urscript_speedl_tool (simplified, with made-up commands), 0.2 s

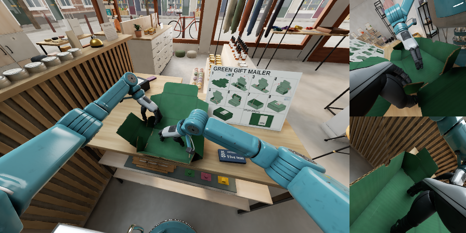R -12 488 317, 9 98 16, -94 3 34, 90, tips 15 -6 125, 21 100 126, 4 100 125. L -125 453 419, -5 98 -19, -97 0 23, 36, tips 16 -21 125, 21 -72 125, 4 -73 125. Base. Head 8 45. Camera 1326, 0 71 71, 100 0 0

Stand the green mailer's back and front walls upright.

right: speedl(in_tool([0.000, 0.000, 0.000, 0.00, 0.00, 0.00]), a=5)
right: rq_move(22)
right: set_thumb([0.000, 0.000, 0.000])
right: set_index([0.000, 0.000, 0.000])
right: set_middle([0.000, 0.000, 0.000])
left: speedl(in_tool([0.002, -0.001, 0.006, 0.00, 0.00, 0.00]), a=5)
left: rq_move(181)
left: set_thumb([0.000, -0.006, 0.000])
left: set_index([0.000, 0.006, 0.000])
left: set_middle([0.000, 0.009, 0.000])
set_base([0.000, 0.000, 0.00])
set_head([0.00, 0.00])
